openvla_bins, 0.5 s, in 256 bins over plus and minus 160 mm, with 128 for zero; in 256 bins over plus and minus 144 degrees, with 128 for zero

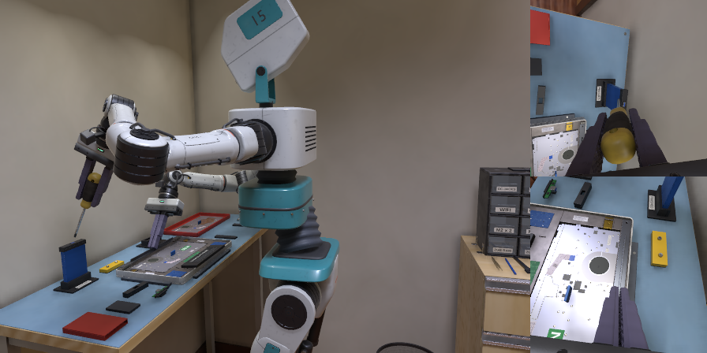R -383 235 1299, -16 89 -43, -95 -2 32, 2. L -462 56 993, -44 84 32, -89 -46 -2, 33. Base. Camera 449, -2 -99 -14

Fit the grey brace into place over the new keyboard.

155 128 119 128 128 128 1 128 128 128 128 128 128 46 128 128 128
